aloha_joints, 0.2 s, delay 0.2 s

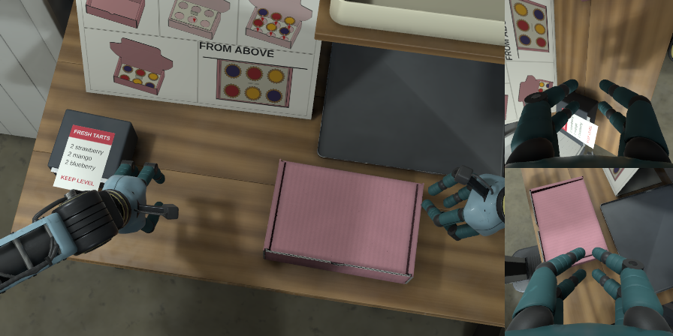R joints 34 31 -32 83 70 -79 36, 545 -138 153, 13 56 -82, 97 -23 0, 8, tips 18 -12 132, 19 12 131, -19 12 131, -19 -12 131. L joints 34 80 -62 119 48 -46 58, 466 313 135, 49 -10 -86, -87 -13 -48, 28, tips 19 22 131, 19 -23 131, -19 -22 131, -19 22 131. Torso joints 820. Base. Camera 168 51 1255, 32 9 -94, 23 -97 -2
[0.596, 1.392, -1.080, 2.082, 0.842, -0.799, 1.009, 0.25, 0.019, 0.022, 0.131, 0.019, -0.023, 0.131, -0.019, -0.022, 0.131, -0.019, 0.022, 0.131, 0.599, 0.539, -0.551, 1.455, 1.224, -1.373, 0.634, 0.08, 0.018, -0.012, 0.132, 0.019, 0.012, 0.131, -0.019, 0.012, 0.131, -0.019, -0.012, 0.131, 0.820, 0.000, 0.000, 0.000]

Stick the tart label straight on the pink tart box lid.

[0.490, 1.599, -1.132, 2.008, 0.731, -0.517, 0.956, 0.25, 0.019, 0.022, 0.131, 0.019, -0.022, 0.131, -0.019, -0.023, 0.131, -0.019, 0.022, 0.131, 0.616, 0.533, -0.558, 1.434, 1.224, -1.385, 0.612, 0.07, 0.018, -0.012, 0.132, 0.019, 0.012, 0.131, -0.019, 0.012, 0.131, -0.019, -0.012, 0.131, 0.820, 0.000, 0.000, 0.000]
